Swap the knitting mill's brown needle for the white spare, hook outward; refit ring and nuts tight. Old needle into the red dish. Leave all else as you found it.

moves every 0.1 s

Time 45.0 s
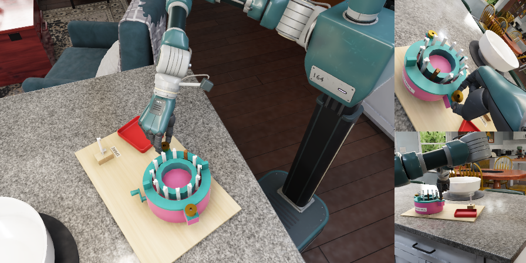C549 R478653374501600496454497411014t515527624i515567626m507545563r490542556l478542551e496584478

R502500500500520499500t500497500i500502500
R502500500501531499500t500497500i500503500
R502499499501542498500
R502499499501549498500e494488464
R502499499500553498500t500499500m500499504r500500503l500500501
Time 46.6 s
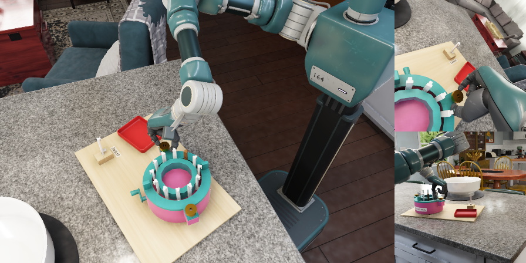C549 R478653373501600497414503550018t515523624i515570626m506543574r490540566l479539559e493578441

R501499500500499500500
R501499500500497500500t500501500i500499500
R502499500500494500500t500504499i501495499m500500499r500500499l500500499
R502500500499482501500t501509498i502489498m500500497r500500497l501500497
R502500500499469501500t501512497i502486496m500500497
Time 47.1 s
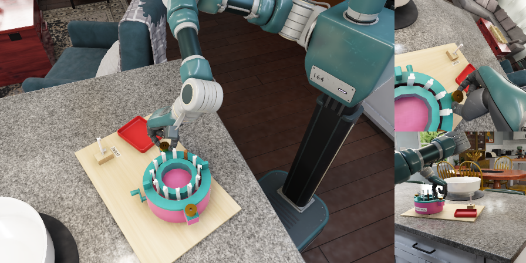C549 R478653373501600497408503540011t515529624i516566625m506543573r490540564l479539558e493578444

R501499500499457502500m500500497r500500497l501501497
R501499500500450502500t500511497i501487496m500500497r500500497
R502499500499446503500m500500497l500500498e503508552
R502499500499446503500t500512497m500500497r500500497l500500498
R502499500499450502500m500500497l500500498
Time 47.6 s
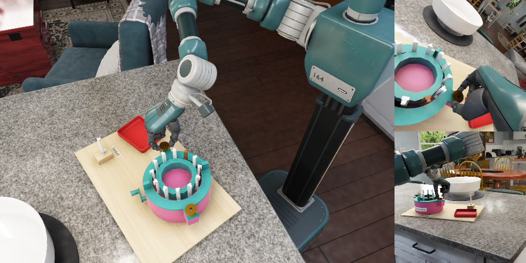C549 R478653374502600497410500456010t516529624i515565625m506543568r491540560l479540554e494581467

R501499500499454502500t500511497m500500497r499501497l500501498
R501499500499459502500e506505525
R501499500499467502500i502486496m500501498l500501499
R501499500499477501500m500501498r500501499l500501499
R501499500499488500500
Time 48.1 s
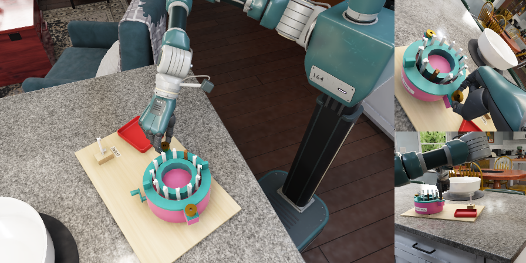C549 R478653374501600497456498410010t516529624i515565625m506544564r490541557l478541552e496584477

hold
Rm500501499r500501499
hold
Rt500507498i502491498
R502499500500501500500t500502500i500498500m500499501
R502500500500503500500t500499500i500501500r500499501
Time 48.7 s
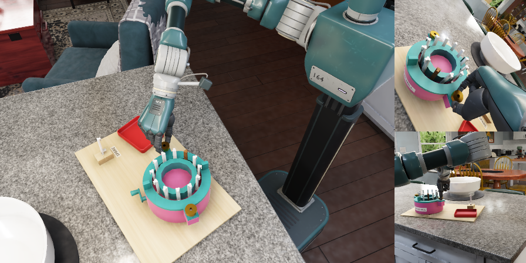C549 R477653374502600496459497409011t516529624i515566625m506545563r490542556l478542551e496584478

R502500500500507500500t500499500i500501500
R502500500500513500500t500498500i500501500
R502500500501525499500t500498500i500502500
R502500500501536498500t500498500
R502499499501545498500i500501499e494491472
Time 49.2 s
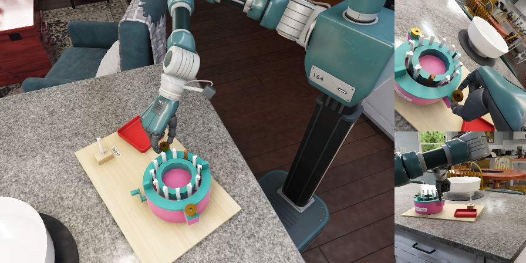C549 R478654374502600497430499428015t516526624i515569625m506544563r490541557l478542551e495583474

R502499499501551498500
R502499498501553499500t500499500e495486452
R502499499501553498500t500498500i500501500m500499505r500499504l500498504
R502499499501553498500i500501501m500500506l500499503
R502499500501550498500t500498501m500500506r500501505l500499505
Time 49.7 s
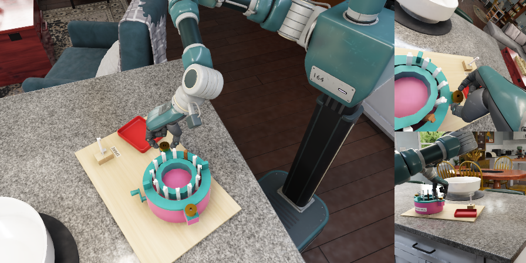C549 R478653373502600496401502512017t515524624i515570625m506543568r490540560l478540554e493578452

R502500500501539498500m500500503r500500505l501499504
R502500500501526499500m500500502l501499504
R502500500501513499500m500500502
R502499500m500500502r500500501
R502499500500500500500m500500502r500500501
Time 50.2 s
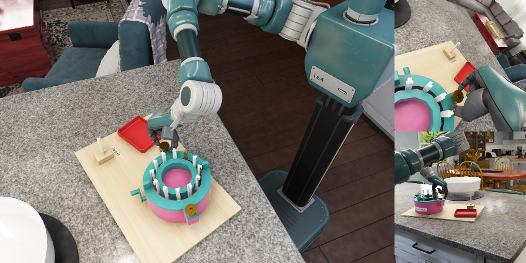C549 R478653373502600497414503551019t515523625i515571626m506543572r490540565l479539559e493578441

Rm500500502
hold
R501500500t500505500i500495500
Rt500506500i500494500
R501500500500498500500t499506500i500494500
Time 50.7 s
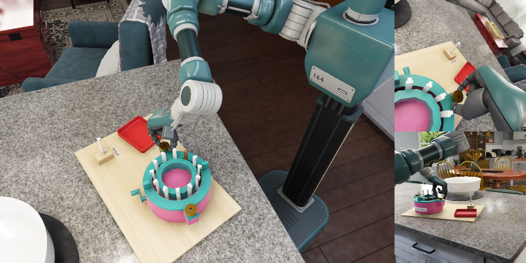C549 R478653373501600497414503550013t515527625i515567626m507543574r490540566l479539559e493578441

R502499500500496500500t500504499i501496499
R502499500500490501500t500508497i501491497m500500498r500500498l500500499
R502499500500477501500t501513496i502486496m500500497r500500497l500500497e500496518
R501499500499464502500t501513496i502486496m500500497l501500497
R501499500499454502500m500500497r500500497
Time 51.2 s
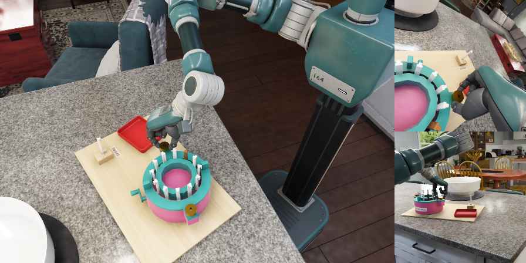C549 R478653373501600497401502513010t516529624i515565625m507543571r490540563l479539556e493577449

R501499500499448502500t500513496m500500497r500500497l501501498
R501499500499446502500m500500497l500500498e504508552
R501499500499447503500m500500497r500500497l500500498
R502498500499452503500
R502498500499456502500t500513497m500500497r499501497l500501498
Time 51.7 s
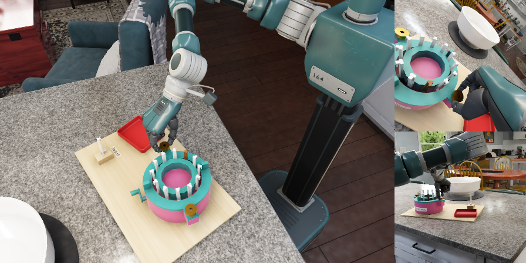C549 R478653374501600497428499430010t516530624i515566625m507543566r491540559l479540553e495582472

R501498500499462502500
R501498499499470501500
R501498499499481501500t500512497i502485496m500501498r500501499l500501499
hold
hold
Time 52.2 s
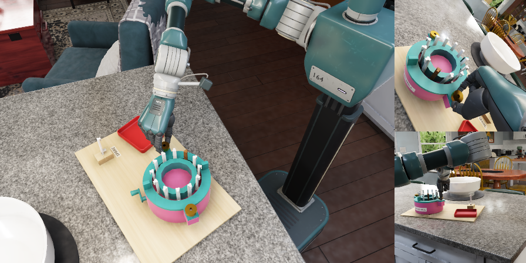C549 R477653374501600496459497409010t516529624i515565626m507544563r490542557l478541551e496584478

Rt500513496m500501500r500501499l500501499
Ri502487496
Rt500506498i501494498
R502499500500502500500t500499500i500501500m500499500r500499501l500499501
R502500500500505500500
R502500500500508500500t500499500i500501500e500496498
R502500500501517499500t500498500i500502500
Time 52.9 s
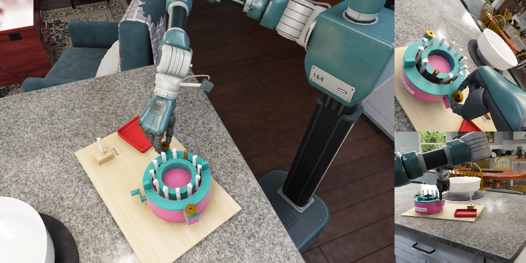C549 R477653374501600496451497413014t516527624i515567626m507544563r490541557l478541552e496584477

R502500500501529498500t500497500i500503500
R502500500501540498500t500496500i500504500m500499505r500500503l501499502
R502500500501548498500m500499507r500499504l501499503
R502499499501552498500i500501500m500500508e494488458
R502499499501554498500m499501506r500500505
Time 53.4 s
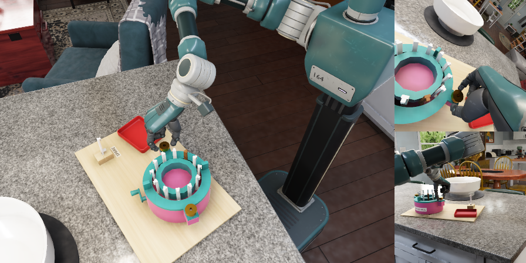C549 R478653374502600496404501472019t515523624i515571626m507543571r490540561l478540555e494580465

R502499499501554499500r500500504l500500502
R502500499501553498500m500500502r500501503e500494449
R502500500501546498500r500500502
R502499500501534498500m500500501l500500502
R502499501501520499500
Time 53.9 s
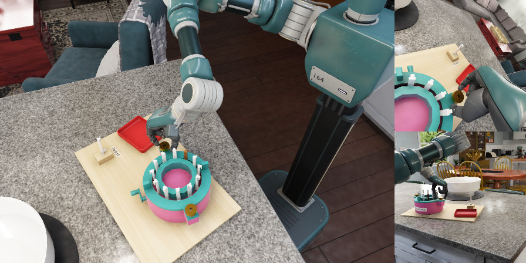C549 R478653373501600496412503547019t515523624i515571626m506543574r490540566l478540557e493577443

R502500501l500500502
hold
R502500500500500500500l501499501
Rl501499501
Ri500498500
R501499499t500504500i500494500
R501499499500499500500i500494500
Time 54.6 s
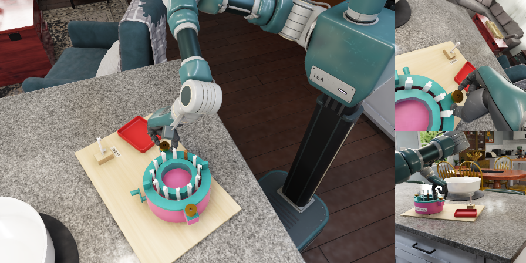C549 R478653373501600496414503551017t516524624i515569626m506543574r490540566l479539560e493577441

R501499500500497500500t499504500i500494499
R502499500500495500500t499504500i500498499
R502499500500485501500t500499500i500498499
R502499500500472502500t500504499i501493499l500500499
R501499500499459502500t501510497i502487497m500500497r500500497l500500497
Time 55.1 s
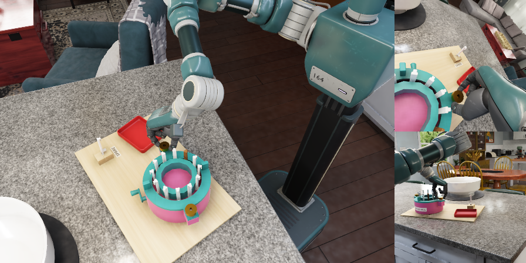C549 R478653373501600497405502530012t515527624i515566625m506543574r490540566l479539559e493577446

R501499500499451502500t501513497i502484496e500504546
R502499500499447502500m500500497r500500497l501500497
R502500500499446503500t500513497m500500497r500500497
R502499500499449503500m500500497l501501498e506511545
R502499500499453502500m500500497r500500497l500500498
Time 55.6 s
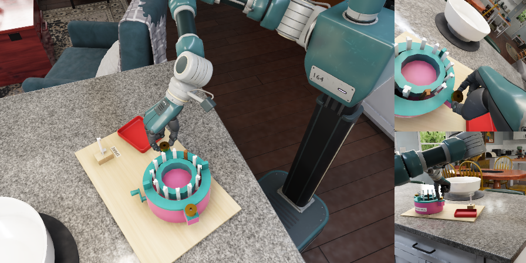C549 R478653374501600497417499444010t516529624i515565626m506544569r491540561l479539555e494581470

R502499500499458502500i503484495m500500497l500500498
R501499500499466501500m500500497r500500497l500500498
R501499500499474501500
R501499500499486501500t500511497i502485495m500501497r499501498l500501499
hold
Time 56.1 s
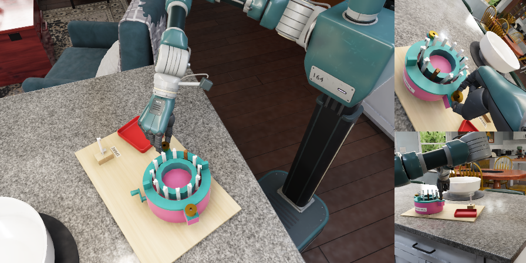C549 R477653374501600496458497409010t516529624i516565626m506544564r490540557l479540552e496584478

R502499500500499500500
Ri502485495r500502499l500501499
hold
Rt501509498i502488497r500501500
R502499500500501500500t500503499i501496499r500499500
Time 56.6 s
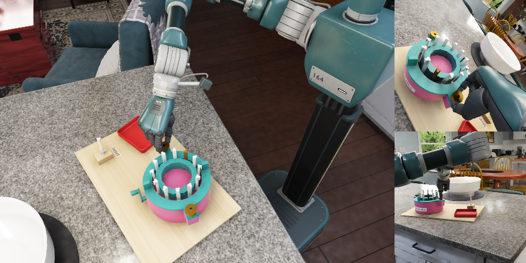C549 R477653374501600496459497409011t516529624i515565626m506545563r490542557l478541551e496584478

R502500500500503500500t500499500i500501500l500499501
R502500500500506500500t500499500i500501500r500499500
R502500500500511500500t500498500i500501500
R502500500501522499500t500497500i500502500e497503494
R502500500501534498500t500496500i500504499m500500502r500500502l501500501
